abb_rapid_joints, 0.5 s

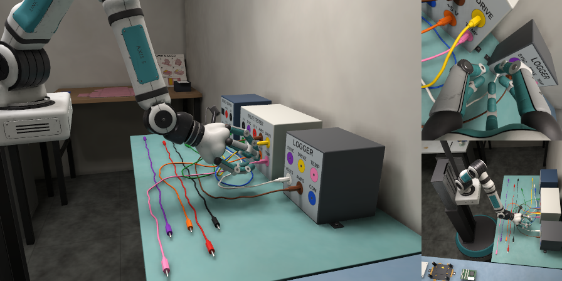R joints 40 37 125 -42 -48 110, 590 -285 101, 88 -10 -47, -16 -98 -11, 29, tips 0 -22 146, 21 -7 146, 13 18 146, -13 18 146, -22 -7 146. Torso joints 666. Base. Camera 217 -1003 393, 33 90 -29, 94 -35 -1
MoveAbsJ [40.3,36.9,125.3,-41.7,-48.3,110.3], vmax, fine, tool0;
g_MoveTo 28.8;
Set_thumb [0.0,-22.4,145.9];
Set_index [21.0,-6.8,146.3];
Set_middle [13.1,18.3,145.9];
Set_ring [-12.8,18.4,146.1];
Set_little [-21.8,-7.1,146.0];
Set_torso [666.2];
Set_base [0.0,0.0,0.0];

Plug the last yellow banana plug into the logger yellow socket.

MoveAbsJ [24.2,25.6,134.6,-31.1,-32.2,96.5], vmax, fine, tool0;
g_MoveTo 31.6;
Set_thumb [0.0,-24.1,146.3];
Set_index [22.4,-7.6,146.9];
Set_middle [12.8,18.5,146.2];
Set_ring [-14.3,19.0,146.8];
Set_little [-22.6,-7.1,146.0];
Set_base [-0.1,0.0,0.0];
